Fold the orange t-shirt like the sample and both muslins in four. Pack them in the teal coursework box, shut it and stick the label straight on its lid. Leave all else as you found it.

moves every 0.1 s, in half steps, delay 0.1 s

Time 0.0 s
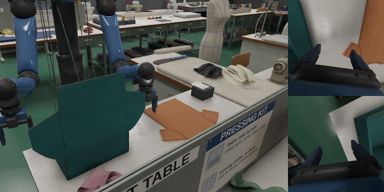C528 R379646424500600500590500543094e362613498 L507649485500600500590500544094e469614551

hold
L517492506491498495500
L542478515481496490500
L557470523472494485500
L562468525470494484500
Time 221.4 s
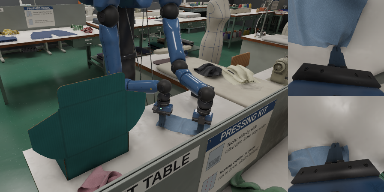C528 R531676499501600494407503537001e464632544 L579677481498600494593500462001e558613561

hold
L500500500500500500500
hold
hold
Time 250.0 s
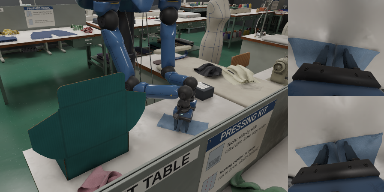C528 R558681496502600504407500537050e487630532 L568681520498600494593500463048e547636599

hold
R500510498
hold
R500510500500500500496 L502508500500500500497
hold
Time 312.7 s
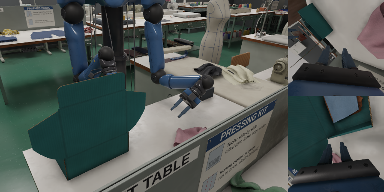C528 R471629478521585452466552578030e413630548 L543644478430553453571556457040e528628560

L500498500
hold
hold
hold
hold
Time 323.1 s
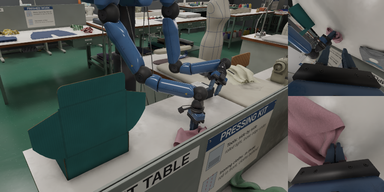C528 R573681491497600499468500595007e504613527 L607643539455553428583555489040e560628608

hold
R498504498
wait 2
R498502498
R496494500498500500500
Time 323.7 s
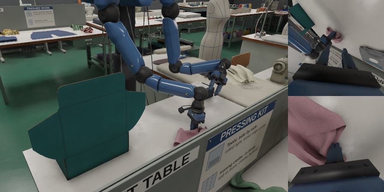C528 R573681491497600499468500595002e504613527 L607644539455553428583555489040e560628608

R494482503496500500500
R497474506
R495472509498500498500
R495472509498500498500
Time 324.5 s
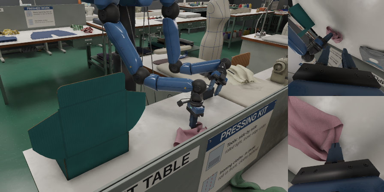C528 R572673493498600496468504595002e501616529 L608644539455553428583555489040e560628608

hold
R500496500 L500496500
R500486500e500488500 L500486500e500488500
R500472500e500472500 L500472500e500472500
R500460500e500462500 L498460500e500460500
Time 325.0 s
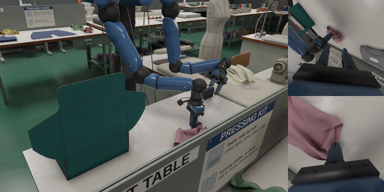C528 R572670493498600496468503595002e501615529 L608641539455553428583555489040e560627608

R498452500e500460500 L498452502e500458500
R498452502e500460500 L498452502e500458500
R500454500e500460500 L500454500e502458500
R500458500e500460500 L500458500e502460500
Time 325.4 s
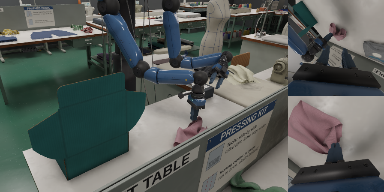C528 R572660493498600496468503595002e501606529 L607631539455553428583555489040e560618608

R500460500e500460500 L500460500e500460500
R500460500e500460500 L500462500e500460500
R500460500e500460500 L500462500e500460500
R500462500e500460500 L500462500e500460500
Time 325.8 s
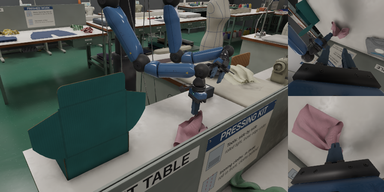C528 R572651493498600496468503595002e501597529 L608622539455553428583555489040e560610608

R500464500e500460500 L500462500e500460500
R500460500e500460500 L500460500e500460500
R500458500e500460500 L498460500e500460500
R500466500e498460500 L498466500e498460500
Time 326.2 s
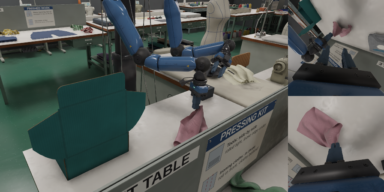C528 R572642493498600496468503595002e501588529 L608613539455553428583555489040e560601608

R498480500e498468500 L500480500e498468500
hold
hold
hold
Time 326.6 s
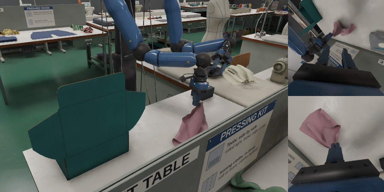C528 R572639493498600496468503595002e501582529 L608610539455553428583555489040e560594608

R502498500
hold
hold
hold
R492482501494488503500 L496506499496504499500
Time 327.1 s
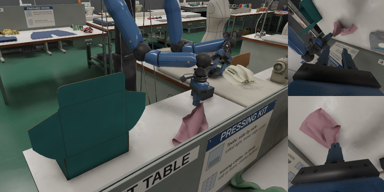C528 R572639493498600496468503595002e501582529 L608610539455553428583555489040e560595608

R488468501486478504500 L494512497489510495500
R486462504484474504500 L491516495487512496500
R486462504485474506500 L491514495489510495500
R486460502485474506500 L491514495489510495500
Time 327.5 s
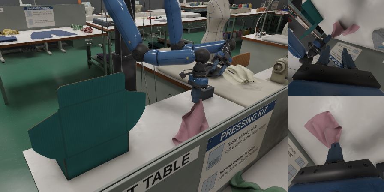C528 R570633493497599487455510589002e499584532 L607612538452549427583552481040e560595608

R486462500487474506500 L494516497487510496500
R486462502487474506500 L494516497487510496500
R488460501484474504500 L493516495489512493500
R488462501484474504500 L491516495489512493500
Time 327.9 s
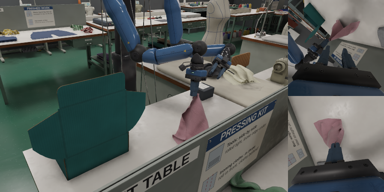C528 R567625493497597476438517577002e496586535 L605616538448544427583547470040e560594608

R488462501485474506500 L492516497489510495500
R488460501485474506500 L494516497489510495500
R488462501485474506500 L493514495489510495500
R488462501485474506500 L491514495487510496500
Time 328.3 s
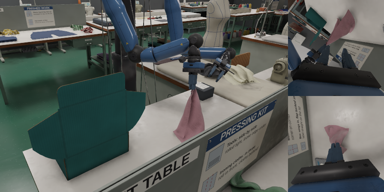C528 R564616494499593464424522560002e493588538 L603620536444541428582540459040e562594607

R488462501484474504500 L493516495487512496503
R488462503486474504500 L494516497489512495500
R490460503487474506500 L492514497489510495500
R490460501485474506500 L492516497489510493500
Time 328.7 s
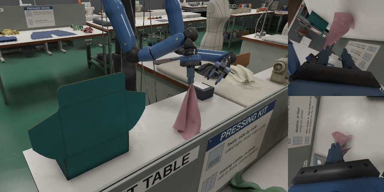C528 R562608494504589454412525541002e489590541 L602623535439536430579533448040e564594606

R488462501484474504500 L493516495489510493500
R488462503484474504500 L493516495489512495500
R490460503485474506500 L492516497489512495500
R490460503485474506500 L492516497489510495500
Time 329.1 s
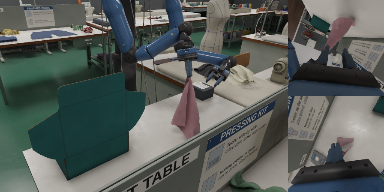C528 R559599495511583446405525519002e486591543 L600627534434533432575525439043e566593604

R490462503484474504500 L494516497487510496500
R490460503484476504500 L494514497487510496500
R490460503485476506500 L492516497489510495500
R490460503485474506500 L492516497489512495500
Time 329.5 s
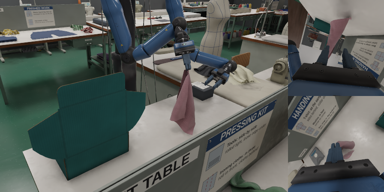C528 R557591496520577440403523498002e482592545 L599630534430528434571517432043e569592603

R491460505486474504500 L494516497489512493500
R491460505486474504500 L493518495489510493500
R491462505485474506500 L493516495489510495500
R491462505485474506500 L494516497489512495500
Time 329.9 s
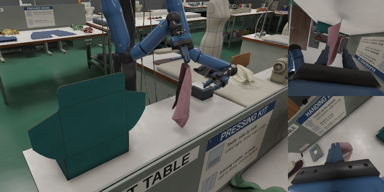C528 R555582496529571436405518476002e479593546 L597634533426526438565507425043e573590600

R491464505486476504500 L494516499489510495500
R494476503492484501500 L496510499494506497500
R498492500496494500500
hold
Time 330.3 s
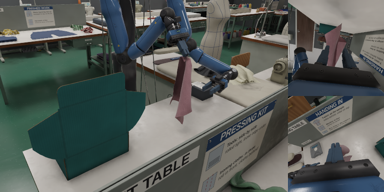C528 R553575497538566435410512459002e477594546 L596637532422524442560500420043e576589598

hold
hold
hold
hold
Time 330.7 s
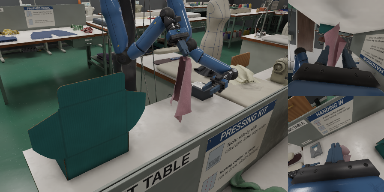C528 R553575497538566435410512459002e477594546 L596637532422524442560500420043e577589598

hold
hold
hold
hold
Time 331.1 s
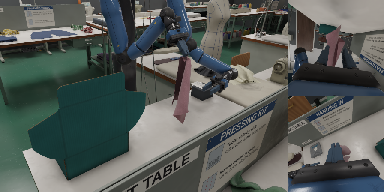C528 R553575497538566435410512459002e477594546 L596637532422524442560500420043e577589598

hold
hold
hold
hold
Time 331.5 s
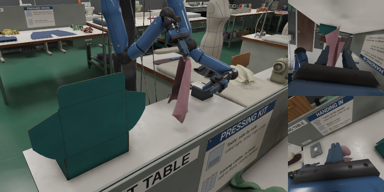C528 R553575497538566435410512459002e477594546 L596637532422524442560500420043e576589598

hold
hold
hold
hold
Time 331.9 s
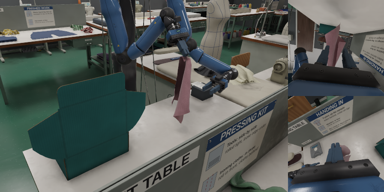C528 R553575497538566435410512459002e477594546 L596637532422524442560500420043e576589598

hold
hold
hold
hold
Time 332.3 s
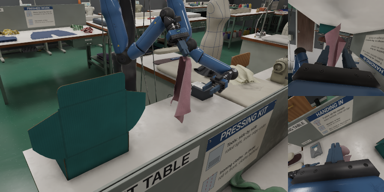C528 R553575497538566435410512459002e477594546 L596637532422524442560500420043e576589598

hold
hold
hold
hold
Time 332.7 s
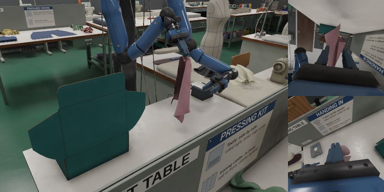C528 R553575497538566435410512459002e477594546 L596637532422524442560500420043e577589598

hold
hold
hold
hold
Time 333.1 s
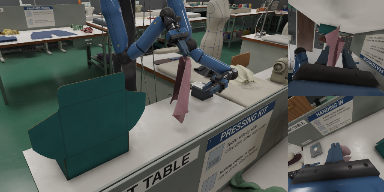C528 R553575497538566435410512459002e477594546 L596637532422524442560500420043e577589598

hold
hold
hold
hold
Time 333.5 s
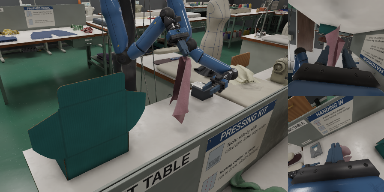C528 R553575497538566435410512459002e477594546 L596637532422524442560500420043e576589598

hold
hold
hold
hold
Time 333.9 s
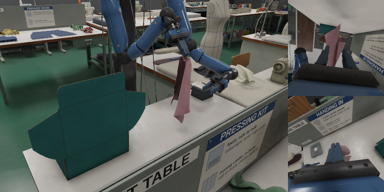C528 R553575497538566435410512459002e477594546 L596637532422524442560500420043e576589598

hold
hold
L480500482500494500500
L459500463500488500497
L450500456500488500500
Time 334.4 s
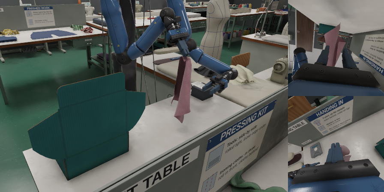C528 R554575497538566435410512459002e477594546 L594638531423524441561500421043e574589598

L452500458500488500500
L454500457500486500500
L456500457500486500497
L457500459498486500500
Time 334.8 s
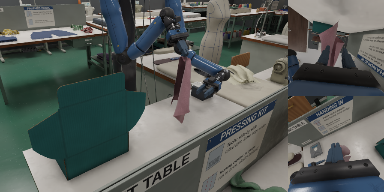C528 R553575497538566435410512459002e477594546 L584638521429525434568500427040e563593601

L455502459498486500500
L454502457500486500500
L457500461500488500500
L473500477
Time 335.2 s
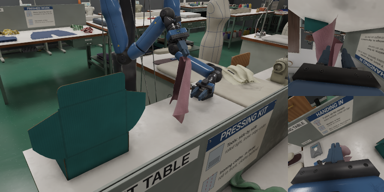C528 R554575497538566435410512459002e477594546 L574638511436524427576500434038e555595604

L493500493500498500497
L502500500500498500497
L502500502500500500497
hold
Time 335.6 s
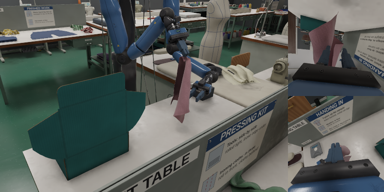C528 R553575497538566435410512459002e477594546 L570638508439525425578500437036e553595605

hold
hold
hold
hold
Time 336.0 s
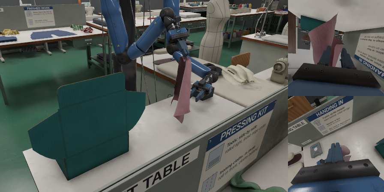C528 R553575497538566435410512459002e477594546 L571638508439524425577500437035e553595605

L493498489500490500500
L485496478500482500500
L481496474500478500500
L483496474500478500497
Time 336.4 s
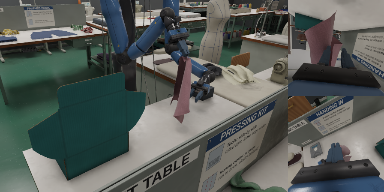C528 R554575497538566435410512459002e477594546 L569638505445525420583500444035e550596607

L485498474498478500500
L485498474498480500500
L487500477500488500500
L489504479
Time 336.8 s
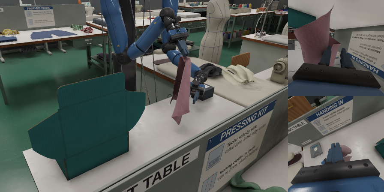C528 R553575497538566435410512459002e477594546 L565637499458524413590500457032e545596611

L491504479
L489504479
L489504479
L489504479
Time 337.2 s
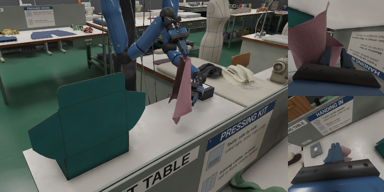C528 R554575497538566435410512459002e477594546 L563638495459524412590500457032e546596610

L491504479
L492504481
L495504489
hold
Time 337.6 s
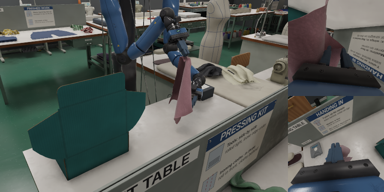C528 R553575497538566435410512459002e477594546 L561640490459524412590500457032e548596607

hold
hold
hold
hold
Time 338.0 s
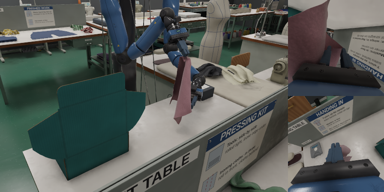C528 R553575497538566435410512459002e477594546 L561640490459524412590500457032e548596606

hold
L503498506500510500500
L507496511500520500503
L511496511500524500500
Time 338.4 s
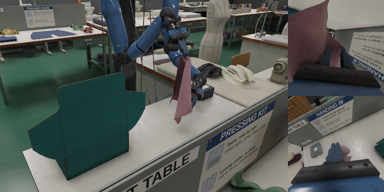C528 R553575497538566435410512459002e477594546 L561639491454524414588500453032e549596605

L511498511500524500505
L511498511500524500500
L511496511500524500504
L510496513500524500500
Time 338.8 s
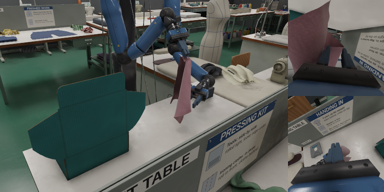C528 R554575497538566435410512459002e477594546 L564639493439524424578500438038e555594599

L510496513500524500500
L511496511500524500500
L511498511502522500500
L507498507502514500500
